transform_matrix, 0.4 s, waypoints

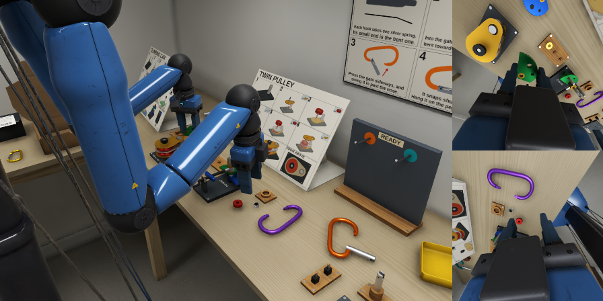R 408 -194 148, 11 0 -99, -90 -41 -10, 51. L 477 187 134, 6 0 -100, 46 -89 3, 41. Base. Camera -83 -731 652, 53 69 -49, 78 -63 -4
right matrix: 0.412 -0.905 0.105 0.408 -0.910 -0.414 0.004 -0.194 0.040 -0.097 -0.994 0.148; gripper: 0.051
left matrix: 0.886 0.460 0.061 0.477 0.461 -0.887 0.003 0.187 0.056 0.025 -0.998 0.134; gripper: 0.041
base: 0.000 0.000 0.000

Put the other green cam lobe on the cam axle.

right matrix: 0.412 -0.905 0.105 0.408 -0.910 -0.414 0.004 -0.195 0.039 -0.097 -0.994 0.148
left matrix: 0.570 0.822 -0.001 0.492 0.822 -0.570 0.003 0.108 0.002 -0.002 -1.000 0.134; gripper: 0.033
